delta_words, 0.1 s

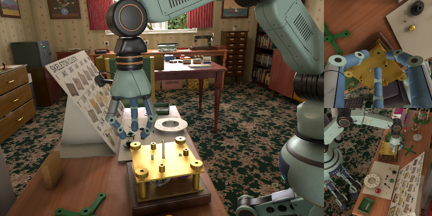R -72 232 503, 0 100 -1, 83 0 55, 38, tips 0 -28 147, 22 13 147, -23 13 147. Base. Camera 360, -1 33 94, 100 2 0

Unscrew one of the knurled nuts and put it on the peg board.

R away 1 tipaway 0 close 4t500503499i498498499m502498499
